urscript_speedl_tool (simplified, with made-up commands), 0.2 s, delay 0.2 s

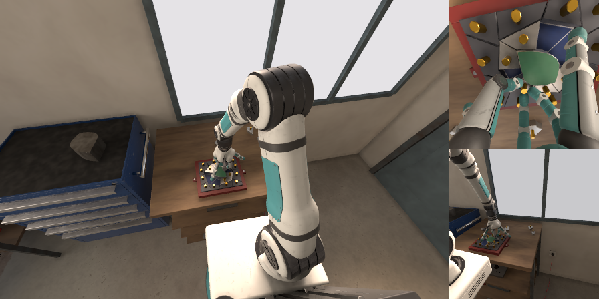R 0 752 486, 0 100 -1, -60 1 80, 16, tips 0 -16 146, 103 -33 138, 9 13 147, -9 13 146, -104 -34 137. Base. Camera 804, 0 79 62, 100 0 0

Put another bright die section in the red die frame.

speedl(in_tool([-0.094, 0.010, -0.075, 0.00, 0.00, 0.19]), a=5)
rq_move(228)
set_thumb([0.000, 0.000, 0.000])
set_index([0.019, -0.010, -0.014])
set_middle([0.000, 0.000, 0.000])
set_ring([0.000, 0.000, 0.000])
set_little([-0.011, -0.003, -0.013])
set_base([0.000, 0.000, 0.00])
